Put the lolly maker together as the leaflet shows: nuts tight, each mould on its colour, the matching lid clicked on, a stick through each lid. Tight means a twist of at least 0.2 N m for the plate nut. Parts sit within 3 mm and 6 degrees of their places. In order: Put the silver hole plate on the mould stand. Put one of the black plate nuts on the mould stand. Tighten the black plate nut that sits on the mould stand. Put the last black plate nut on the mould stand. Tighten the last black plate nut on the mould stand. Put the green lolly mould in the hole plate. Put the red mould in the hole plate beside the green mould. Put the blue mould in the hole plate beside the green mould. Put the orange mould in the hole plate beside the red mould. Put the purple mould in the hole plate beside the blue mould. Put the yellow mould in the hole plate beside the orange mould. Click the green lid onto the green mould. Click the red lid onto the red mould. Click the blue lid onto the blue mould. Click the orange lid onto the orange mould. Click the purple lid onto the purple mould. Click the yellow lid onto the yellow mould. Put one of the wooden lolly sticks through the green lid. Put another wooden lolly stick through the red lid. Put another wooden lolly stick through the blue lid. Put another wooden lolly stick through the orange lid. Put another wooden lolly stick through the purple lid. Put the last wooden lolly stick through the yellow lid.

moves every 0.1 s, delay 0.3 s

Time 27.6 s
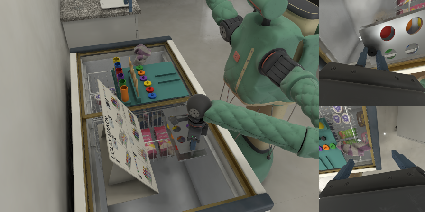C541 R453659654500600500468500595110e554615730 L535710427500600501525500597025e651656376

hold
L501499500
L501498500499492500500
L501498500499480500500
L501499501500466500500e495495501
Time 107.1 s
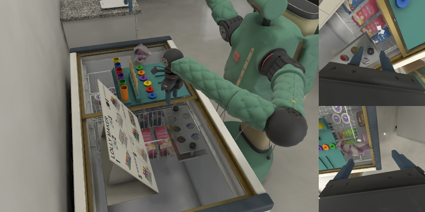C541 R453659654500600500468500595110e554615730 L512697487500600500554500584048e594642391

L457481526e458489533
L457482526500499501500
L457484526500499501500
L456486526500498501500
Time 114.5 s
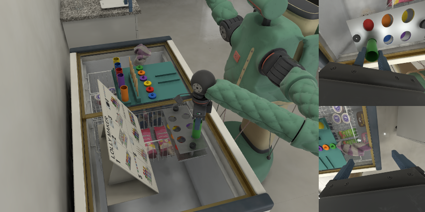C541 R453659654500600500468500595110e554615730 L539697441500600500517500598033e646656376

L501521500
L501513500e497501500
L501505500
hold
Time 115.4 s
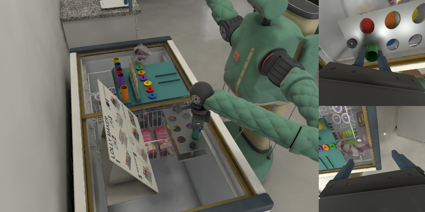C541 R453659654500600500468500595110e554615730 L539708441500600500517500598033e646660375

hold
hold
L501498500
L501493500
L501486500
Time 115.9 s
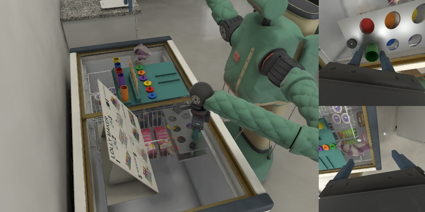C541 R453659654500600500468500595110e554615730 L539708441500600501517499598047e646660375

L500475501
L498465503
L492456510499503500500e480479504
L486452518499505500500e470474506
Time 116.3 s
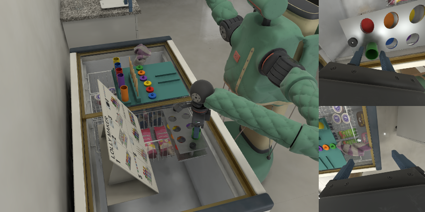C541 R453659653500600500468500595110e554615730 L539704441500600501517499598047e646659375

L480454525500506500500e461472509
L476459529500505500500e457472511
L472467533500505500500e452471514
L469473538500505500500e448472517
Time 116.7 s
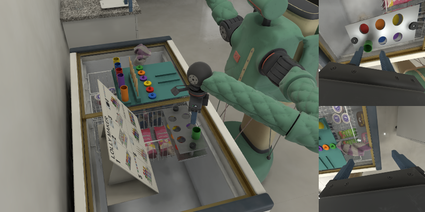C541 R453659654500600500468500595110e554615730 L533684448500600500523500597047e636649378

L466480540500504500500e446476519
L465485541500503500500e446479521
L465489541501503501500e447482523
L466492541501504501500e448484525
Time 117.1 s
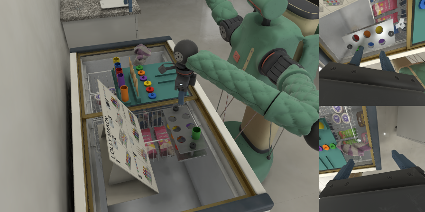C541 R453659654500600500468500595110e554615730 L520673463500600500529500596047e616637385

L465495542500504501500e448487527
L465496542500503501500e448489530
L464497542500503500500e449491531
L464498542500503500500e450492533
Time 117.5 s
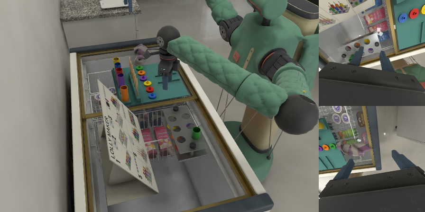C541 R453659654500600500468500595110e554615730 L507670478500600500534500594047e601631392

L464499543500503501500e451494535
L466498541501503501500e454496535
L465497541501503501500e454497538
L465497541500503501500e456498540
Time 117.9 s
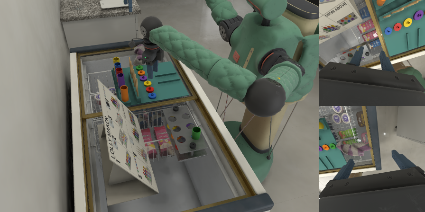C541 R453659654500600500468500595110e554615730 L491670497501600499538500593047e581626405

L464498543500503501500e456499543
L465497542500503501500e459500544
L465497541500503501500e460501545
L465499542500504501500e461504547
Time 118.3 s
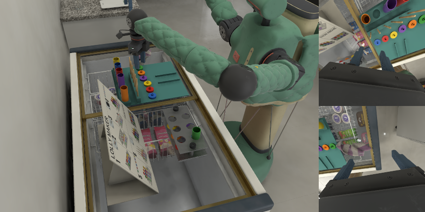C541 R453659654500600500468500595110e554615730 L476669514501600500542500591047e564623420

L465501541501504501500e463506548
L465506541501505500500e463510550
L468512537500505500500
L474520531500505501500
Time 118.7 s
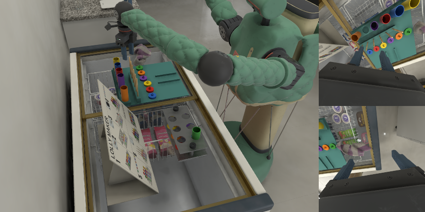C541 R453659654500600500468500595110e554615730 L461669532500600500546500589047e549622437

L483532520
L491540510
L497541503e488523506
L499536501500501501500
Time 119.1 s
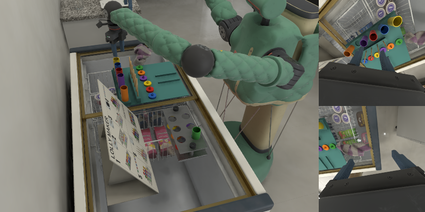C541 R453659654500600500468500595110e554615730 L448678548501600500552500585047e535628456

L501526500
L502516500
L502505500
hold
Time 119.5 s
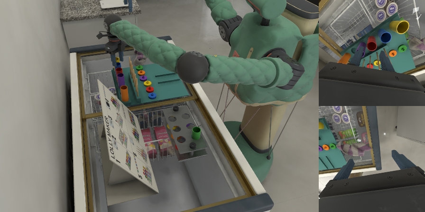C541 R453659654500600500468500595110e554615730 L446692549500600500553500585047e533634456

L501498499
hold
hold
hold
